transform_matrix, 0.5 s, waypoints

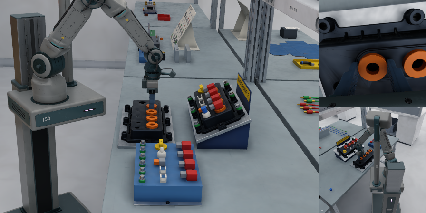R 334 354 76, -1 0 -100, 82 -57 -1, 45. Base. Camera 1840 -726 780, -75 56 -36, 59 81 3
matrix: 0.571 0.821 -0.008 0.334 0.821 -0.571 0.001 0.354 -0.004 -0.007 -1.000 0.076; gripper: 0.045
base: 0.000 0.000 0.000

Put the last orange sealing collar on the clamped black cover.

matrix: 0.573 0.819 -0.002 0.334 0.819 -0.573 -0.010 0.354 -0.009 0.004 -1.000 0.074; gripper: 0.057
